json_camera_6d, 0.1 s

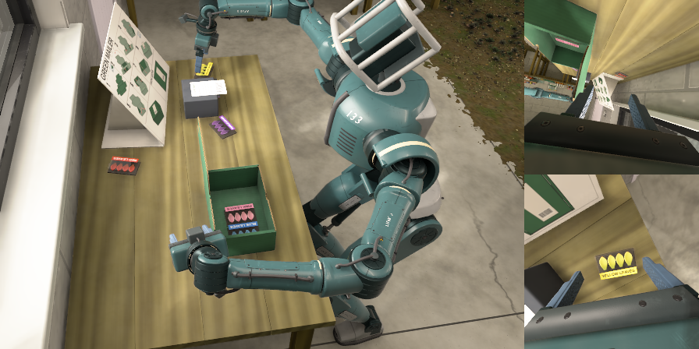R -214 -408 1823, -20 65 74, 14 -72 68, 106. L -160 135 1136, -32 -22 92, -93 24 -27, 63. Base. Camera 1111, 3 -69 -73
{"right": {"position": [-0.214, -0.408, 1.823], "rotation": [-0.970, -0.238, -0.048, 0.144, -0.723, 0.675], "gripper": 0.106}, "left": {"position": [-0.160, 0.135, 1.136], "rotation": [0.166, 0.945, 0.282, -0.932, 0.244, -0.269], "gripper": 0.063}, "base": [0.000, 0.000, 0.000]}

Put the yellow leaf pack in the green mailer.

{"right": {"position": [-0.214, -0.406, 1.827], "rotation": [-0.970, -0.238, -0.048, 0.144, -0.723, 0.675], "gripper": 0.106}, "left": {"position": [-0.160, 0.135, 1.136], "rotation": [0.166, 0.945, 0.281, -0.932, 0.244, -0.269], "gripper": 0.063}, "base": [0.000, 0.000, 0.000]}
